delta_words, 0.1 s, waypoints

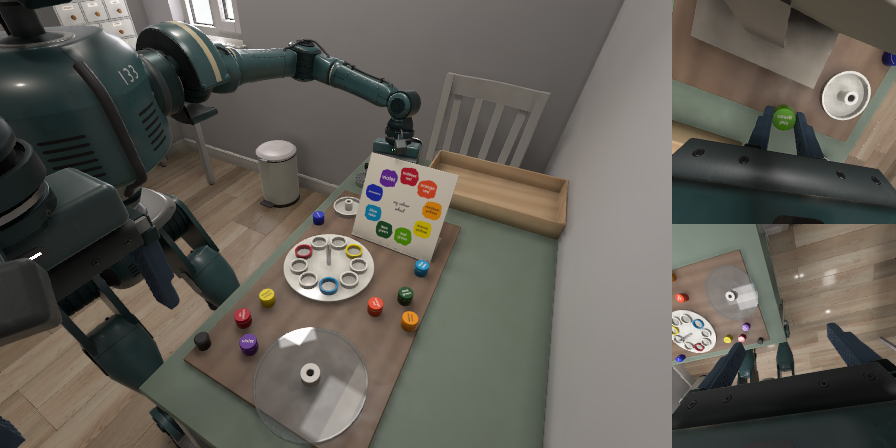R -175 228 127, 0 100 0, -49 0 -87, 110. L 144 490 728, -7 98 -19, -94 0 34, 29. Base. Camera 566, 0 64 76, 100 0 0

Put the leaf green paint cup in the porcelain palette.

R right 0 L left 54 up 51 away 14 tipaway 0 close 3 B500500500
